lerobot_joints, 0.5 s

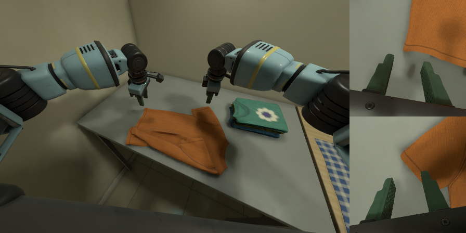R joints 124 14 -96 59 88 -82 -38, 674 -114 884, 16 -2 -99, -98 11 -16, 38. L joints 121 31 -90 81 81 -88 -46, 624 201 886, 14 8 -99, -98 12 -13, 40. Torso joints 357. Base. Head 6 49. Camera 208 8 1256, 66 7 -75, 10 -99 0
{"right_j1.pos": 123.6, "right_j2.pos": 14.2, "right_j3.pos": -96.0, "right_j4.pos": 59.1, "right_j5.pos": 88.0, "right_j6.pos": -81.7, "right_j7.pos": -37.9, "right_grip.pos": 35, "left_j1.pos": 121.1, "left_j2.pos": 31.1, "left_j3.pos": -90.4, "left_j4.pos": 80.8, "left_j5.pos": 81.2, "left_j6.pos": -88.4, "left_j7.pos": -46.5, "left_grip.pos": 37, "t1.pos": 357.4, "forward.pos": 0.0, "left.pos": 0.0, "turn_left.pos": 0.0, "pan.pos": 5.7, "tilt.pos": 48.8}

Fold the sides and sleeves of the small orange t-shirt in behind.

{"right_j1.pos": 121.9, "right_j2.pos": 13.2, "right_j3.pos": -95.3, "right_j4.pos": 55.7, "right_j5.pos": 89.0, "right_j6.pos": -81.6, "right_j7.pos": -40.5, "right_grip.pos": 35, "left_j1.pos": 119.7, "left_j2.pos": 30.2, "left_j3.pos": -90.3, "left_j4.pos": 78.2, "left_j5.pos": 82.0, "left_j6.pos": -88.0, "left_j7.pos": -48.2, "left_grip.pos": 37, "t1.pos": 357.4, "forward.pos": 0.0, "left.pos": 0.0, "turn_left.pos": 0.0, "pan.pos": 5.8, "tilt.pos": 48.8}
